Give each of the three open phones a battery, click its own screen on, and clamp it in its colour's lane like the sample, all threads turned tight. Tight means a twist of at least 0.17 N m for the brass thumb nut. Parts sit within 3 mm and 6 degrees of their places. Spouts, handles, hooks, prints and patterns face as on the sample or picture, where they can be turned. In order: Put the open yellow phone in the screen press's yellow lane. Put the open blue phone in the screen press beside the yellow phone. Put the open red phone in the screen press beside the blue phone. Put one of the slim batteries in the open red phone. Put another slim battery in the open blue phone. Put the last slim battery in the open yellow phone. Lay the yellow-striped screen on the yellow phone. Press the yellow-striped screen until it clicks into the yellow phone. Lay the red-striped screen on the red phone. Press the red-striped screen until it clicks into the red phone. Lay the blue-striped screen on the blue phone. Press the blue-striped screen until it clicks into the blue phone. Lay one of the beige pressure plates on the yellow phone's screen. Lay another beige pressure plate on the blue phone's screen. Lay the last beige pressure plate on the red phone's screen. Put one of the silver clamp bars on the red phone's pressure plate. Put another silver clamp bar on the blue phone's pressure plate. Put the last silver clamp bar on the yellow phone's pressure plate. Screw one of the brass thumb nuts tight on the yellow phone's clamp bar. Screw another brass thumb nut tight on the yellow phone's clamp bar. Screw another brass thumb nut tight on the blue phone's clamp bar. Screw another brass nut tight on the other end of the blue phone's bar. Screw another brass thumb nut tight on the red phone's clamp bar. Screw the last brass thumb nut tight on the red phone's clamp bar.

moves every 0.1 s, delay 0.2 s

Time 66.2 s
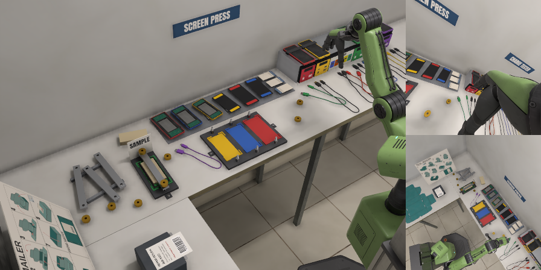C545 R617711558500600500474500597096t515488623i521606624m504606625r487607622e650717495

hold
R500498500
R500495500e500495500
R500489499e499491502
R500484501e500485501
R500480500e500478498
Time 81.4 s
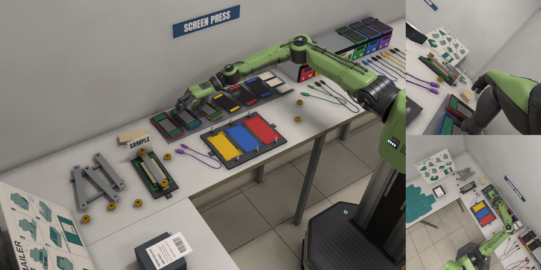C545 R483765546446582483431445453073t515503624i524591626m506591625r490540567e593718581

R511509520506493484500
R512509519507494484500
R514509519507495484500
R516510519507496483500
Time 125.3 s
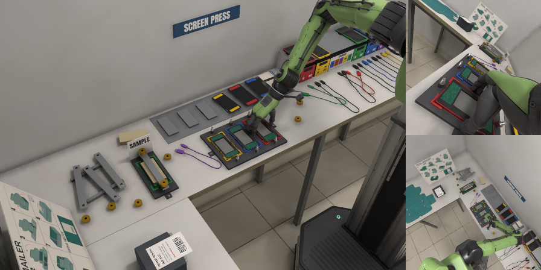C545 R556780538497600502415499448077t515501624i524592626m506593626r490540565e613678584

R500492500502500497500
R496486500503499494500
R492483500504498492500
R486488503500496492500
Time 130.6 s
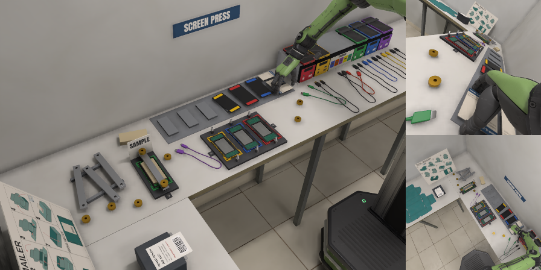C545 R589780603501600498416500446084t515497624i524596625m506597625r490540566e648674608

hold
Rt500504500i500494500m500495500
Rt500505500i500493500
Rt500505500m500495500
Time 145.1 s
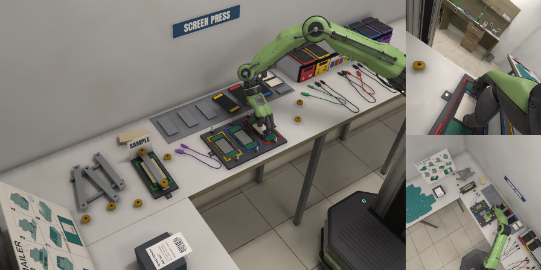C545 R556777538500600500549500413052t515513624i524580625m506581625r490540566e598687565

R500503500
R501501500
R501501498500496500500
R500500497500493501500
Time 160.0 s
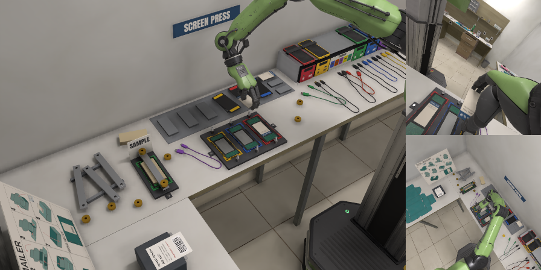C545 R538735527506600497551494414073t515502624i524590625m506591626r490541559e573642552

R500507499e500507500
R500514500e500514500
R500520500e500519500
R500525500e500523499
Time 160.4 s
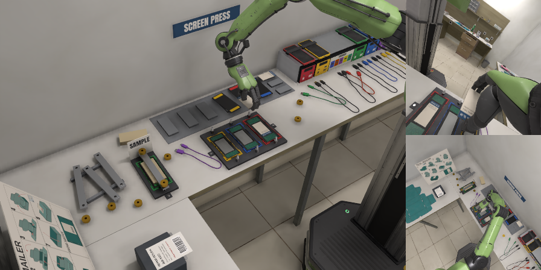C545 R538736527506600497551494414073t515502624i524590625m506591626r490541559e573643553

R499527499e499523499
R499525499e500522499
R499523499e500522500
R499521500e500521500
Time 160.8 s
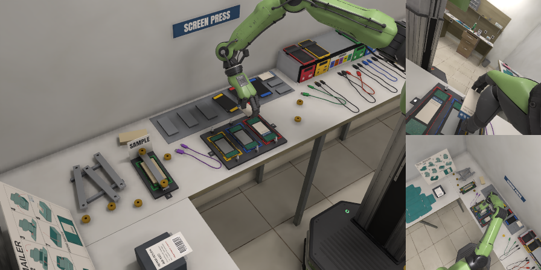C545 R538747527506600497551495414073t515502624i524590625m506591626r490541559e573653552

R499522500t502506501m499498500e500522500
R499523500e500522500
R499522499e500521500
R499522499e500521500
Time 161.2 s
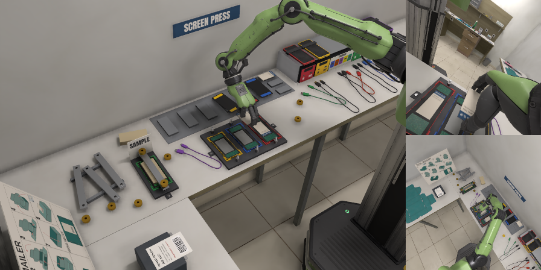C545 R538757527505600497551495414073t515502625i524590625m506591626r490541559e573663552

R499523499e500522500
R499522500t499506500e500522500
R499516500e500520500
R499509499e500513500
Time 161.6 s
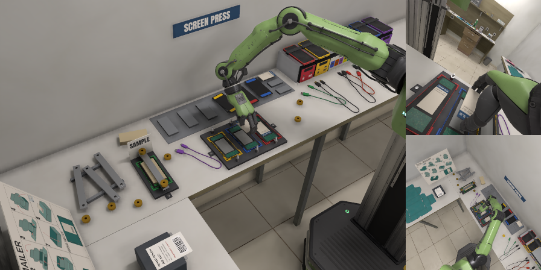C545 R538767527505600497551495414073t516502625i524590625m505591626r490541559e573673552

R500503499
hold
hold
hold
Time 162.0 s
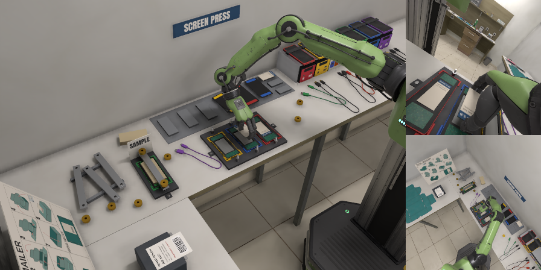C545 R538772527506600497551494414073t515502625i524590625m505591626r490541559e573679552

hold
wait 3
R499503500501500501500
R498506499502500503500
R499508499502500503500
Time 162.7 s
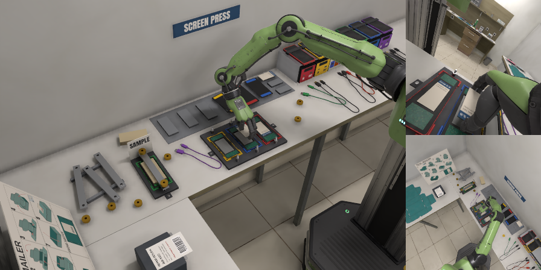C545 R538772527506600497551494414073t515502625i524590625m505591626r490541559e573679552

R500509499501500503500
R500510499501500502500
R500509500501500502500
R500506500t499506500i500496500m501498500
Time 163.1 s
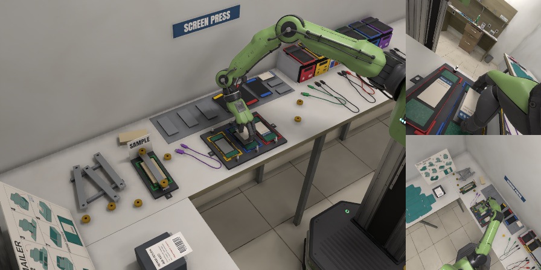C545 R537774527503600499551498414073t515502625i524590625m505591626r490541559e572679552

R501503500
R501502499500500501500
Rt500504500i500497500m500499500
Rt500501500i500499500
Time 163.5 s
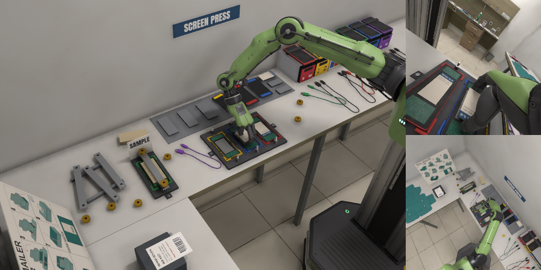C545 R537778527500600500551500414073t515502624i524590625m506591626r490541559e572680552

Rt500499500i500501500m500501500
Rt500498500i500503500m500503500
Rt501497500i500504500m500504500
Rt501497500i500504500m500505500
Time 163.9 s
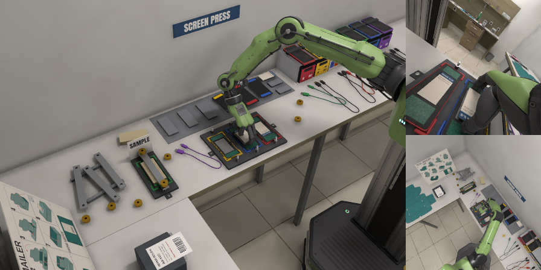C545 R537778527500600500551500414075t514501624i524590625m506591626r490541559e572680552

Ri500503500
hold
R500500500
hold
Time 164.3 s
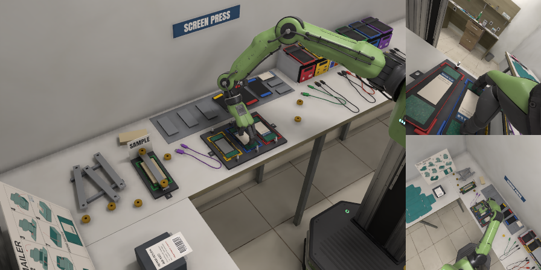C545 R537778527500600500551500414082t515498624i524594625m506595626r490541559e572680552

Ri500502500r500500501
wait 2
R500498500
R500494500e499494499
R500489500i500499500r500499503e499488499
R501484500r500499504e499483499
R501479500i499499500r500499504e500480500
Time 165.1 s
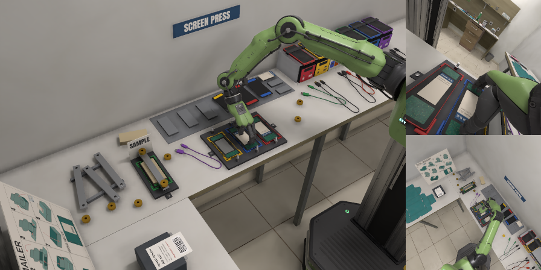C545 R537776527500600500551500414085t515497624i524597625m506597626r490541560e572679552

R501474500r500500503e500477500
R501474500r500500502e500477500
R501475500e500478499
R501476500r500500501e500478499
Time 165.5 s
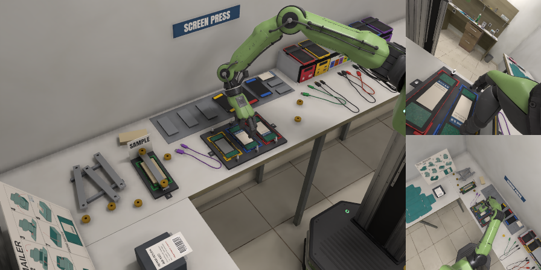C545 R537766527500600500551500414084t515497624i524596625m506597626r490540565e572670552

R501477500501500501500e500478499
R501478500e500479499
R501477500e500478500
R501477500e500478500
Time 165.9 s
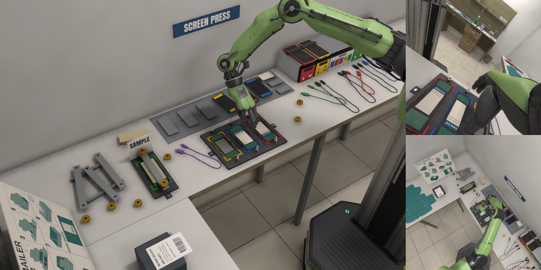C545 R537756527500600500551500414084t515497624i523596625m506597626r490540566e572660552

R501476500e500478500
R501477500e500479500
R501477501e500479500
R501478501e500479500
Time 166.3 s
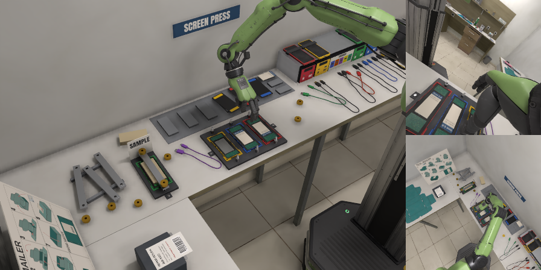C545 R537747527500600500551500414084t515497624i523596625m506597626r490540566e572650552

R501477500e500478500
R502477500e500478500
R502480500e500479500
R501485500e499481499
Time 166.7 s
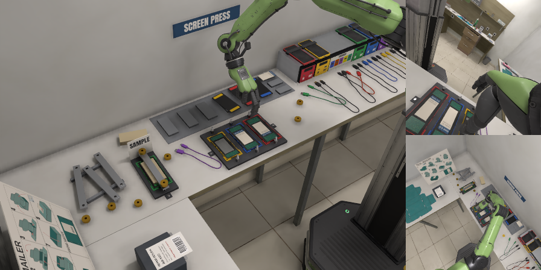C545 R537736527500600500551500414084t515497624i523596625m506597626r490540566e572640552

R501491500e499488499
R500496500
hold
hold
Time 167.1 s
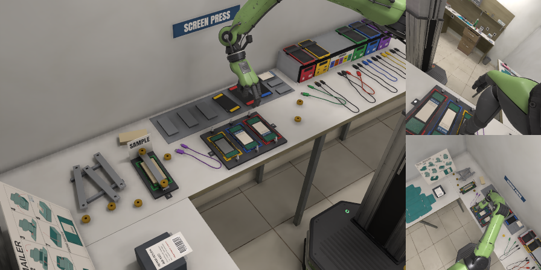C545 R538731527499600501551501414084t515497624i523596625m506597626r490540566e572632552

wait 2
Rt500499500i500501500m500498500
Rt500497500i498503500m499483496
Rt500494500i495506500m498463483
Rt500492499i493507499m499453461
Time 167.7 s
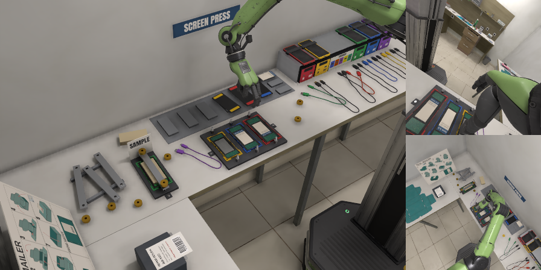C545 R537731527499600500551501414084t515497624i523597625m506596626r490540566e572632552

Ri494505499m501465458
Rt500496499
Ri498501499
Rm500498493
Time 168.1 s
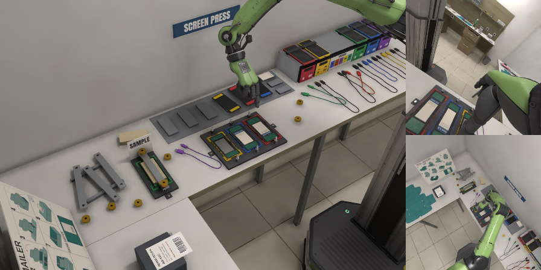C545 R537731527499600500551501414072t515490624i517604624m505548591r490540566e572632552

Rt500501500i500498500m500500495
R501503505500502500500t500509502i500490502m500500496
R502508514499506500500t500503501i500491502
R504514526498510500500t500507502i500487502m500500497r500500498
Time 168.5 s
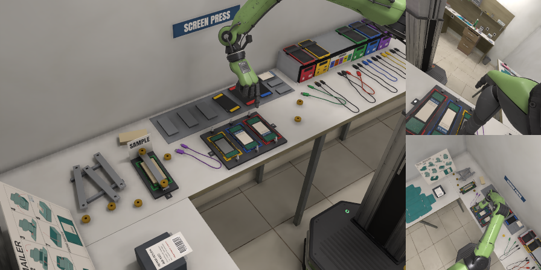C545 R537731527499600500551501414071t515488623i515605624m506543576r490540566e572632552

R506520537498514500500t500503500i500499500m500500499r500499500
R508522543498517500500t500507501i500496501m500500499r500500499
R509522543499517500500t500501499i500503499m500500502r500500501
R509521542500517501500t500499500i500499500m500500501
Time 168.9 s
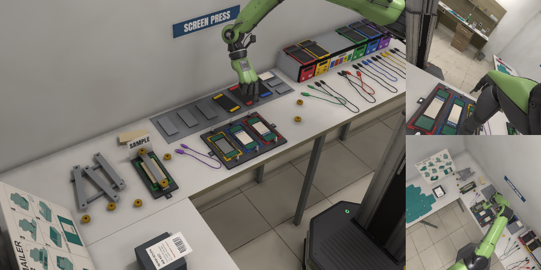C545 R538735535499600499541499409060t515494625i515593626m506544573r490540565e576638561

R510521541500517502500t500503501i500496500m500500499r500500499
R511520541500517502500t500501500i500502500m500500501r500500501
R511519541500517502500m500500501
R512518541500517502500m500500501r500500501
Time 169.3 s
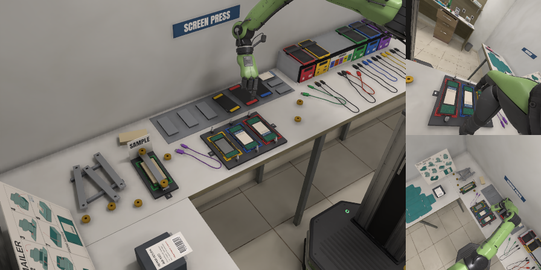C545 R543746556497600497512497401057t515497625i515593626m506544574r490540566e586647574

R513517540501517502500
R513517539501517502500
R513517538501517502500
R514516537501516502500
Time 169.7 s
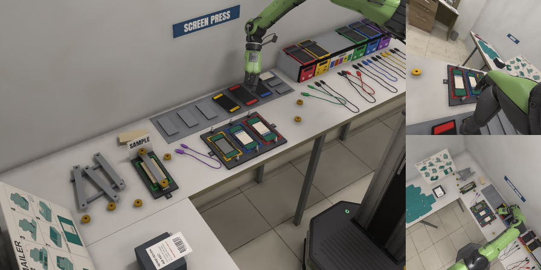C545 R549754574494600498486497401056t515498625i515595626m506544574r490540566e598655584

R515516537502517502500
R515516537502517502500
R515515536502517502500
R515514535502517502500
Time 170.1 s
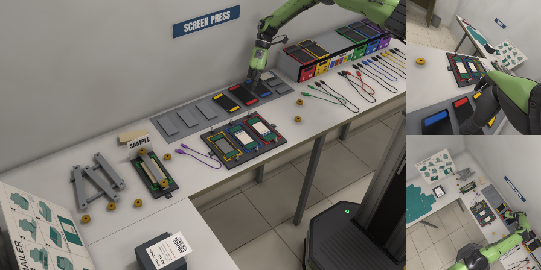C545 R554761589491600501464498407057t515498625i515595626m506544574r490540566e609663590

R515514534502517502500
R515514534502517502500
R516514533502517502500
R516514532503516502500
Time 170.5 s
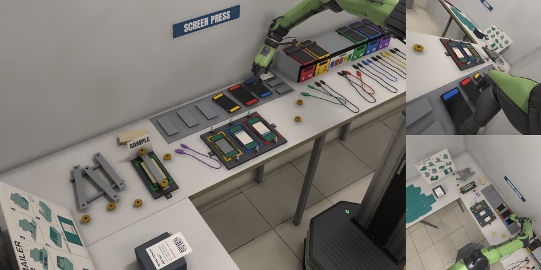C545 R562768607489599507439498421057t515498625i515595626m506544574r490540566e619671592

R516514532503516502500
R514512527503515502500
R511509521502511501500
R506505512501506501500
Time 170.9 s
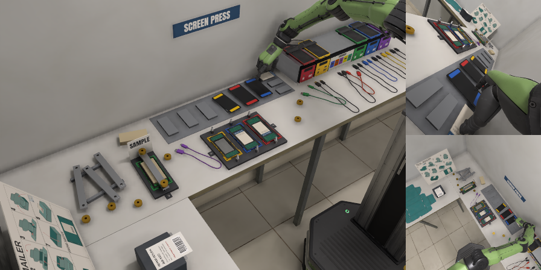C545 R569774621488599513421499439057t515498625i515595626m506544574r490540566e627679591

hold
hold
R500500500
R500500500500500500500
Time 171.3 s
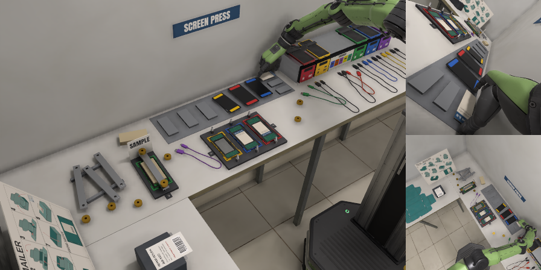C545 R573777627488598516414498448057t515498625i515595626m506544574r490540566e629683590

hold
R500500500
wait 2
R501501500
R502503501501501500500
R502506501502501500500
R501509500503500501500
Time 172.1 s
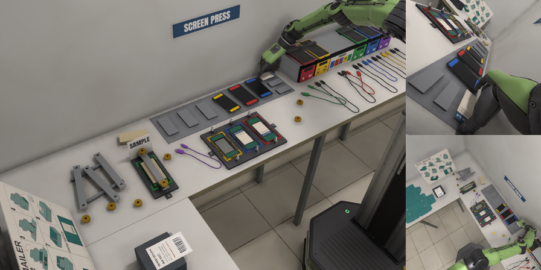C545 R573777628488598516414498449057t515498625i515595626m506544574r490540566e629683590

R501509499504500502500
R500507500503500502500
R500504500
hold
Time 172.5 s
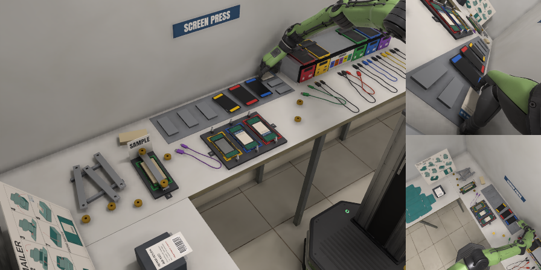C545 R573780628487597521414499449057t515498625i515595626m506544574r490540566e630685590

R500500500
Rt500504500i500496500
hold
Ri500496500
Rt500503500i500497500
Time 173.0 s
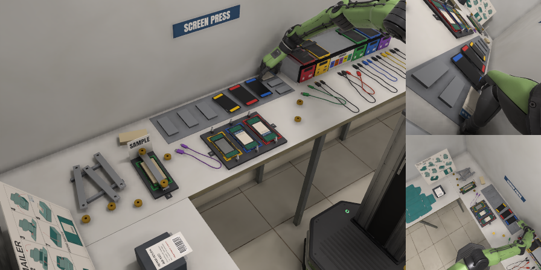C545 R574781628486597522414499449054t515500625i515593626m506544574r490540566e631686589

Ri500497500m500500499r500500499
Rt500505500i500495500m500500497r500500497
hold
Rt500506500i500494500m500500497r500500497
Rt500507500m500500497r500500497
Rm500500497
